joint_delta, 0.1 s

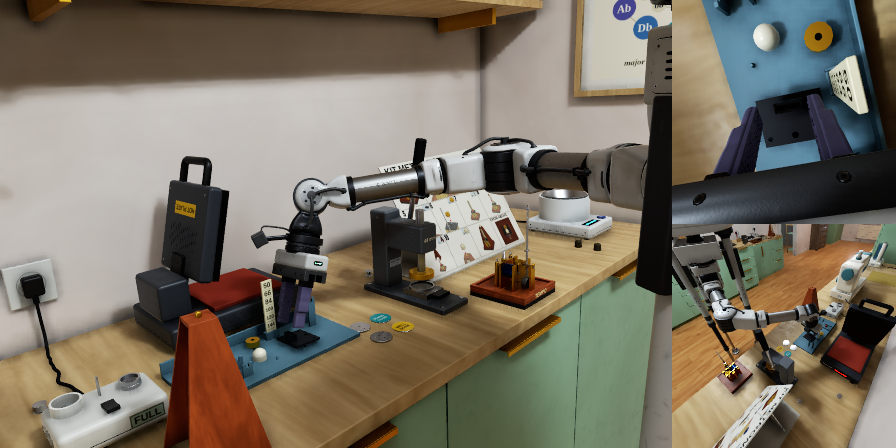R joints -1 87 -94 81 -75 71 -34, 628 457 56, -24 29 -93, 91 40 -11, 41. Torso joints 634. Camera -248 562 446, 95 -22 -24, -24 -97 -7

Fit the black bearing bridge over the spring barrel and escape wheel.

R499489490496492490495500
